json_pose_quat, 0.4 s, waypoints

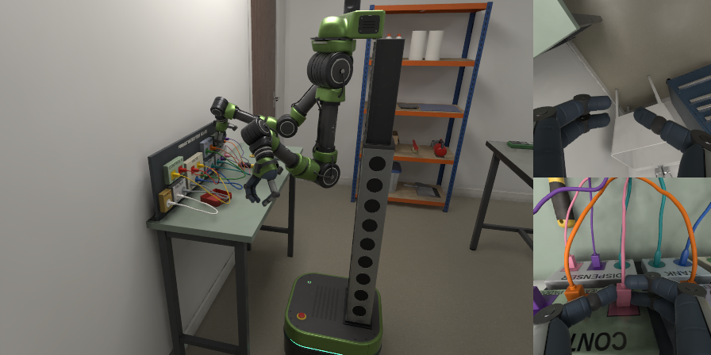R 665 -171 1016, 15 1 -99, -5 100 0, 7, tips 0 -12 127, 12 11 129, -12 14 130. L 251 518 1052, 10 28 -95, -85 52 7, 26, tips 0 22 129, 12 -21 131, -12 -21 130. Base. Camera -26 1471 1544, 24 -90 -37, -97 -26 0
{"right": {"position": [0.665, -0.171, 1.016], "rotation": [0.073, -0.027, 0.997, 0.003], "gripper": 0.007, "thumb": [0.000, -0.012, 0.127], "index": [0.012, 0.011, 0.129], "middle": [-0.012, 0.014, 0.130]}, "left": {"position": [0.251, 0.518, 1.052], "rotation": [0.112, -0.481, 0.864, 0.100], "gripper": 0.026, "thumb": [0.000, 0.022, 0.129], "index": [0.012, -0.021, 0.131], "middle": [-0.012, -0.021, 0.130]}, "base": [0.000, 0.000, 0.000]}

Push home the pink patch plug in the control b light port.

{"right": {"position": [0.666, -0.170, 1.016], "rotation": [0.072, -0.026, 0.997, 0.001], "gripper": 0.018, "thumb": [0.000, -0.021, 0.129], "index": [0.012, 0.020, 0.131], "middle": [-0.012, 0.020, 0.131]}, "left": {"position": [0.305, 0.465, 1.050], "rotation": [0.161, -0.379, 0.902, 0.131], "thumb": [0.000, 0.021, 0.129]}}
